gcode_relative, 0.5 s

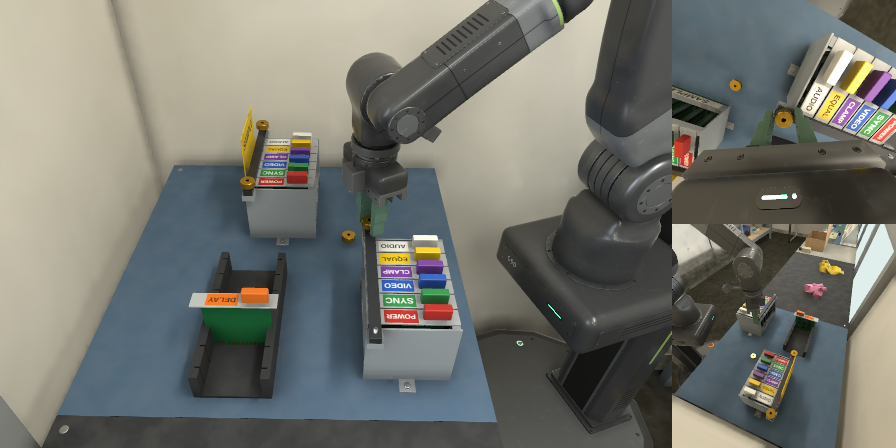R 463 -90 143, 0 -1 -100, -15 99 -1, 30. Camera 713 471 650, -25 -72 -64, -95 32 1

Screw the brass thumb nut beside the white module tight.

G91 G1 X-0.2 Y-0.1 Z0.6 A0.1 B0.1 C46.4 S29.6
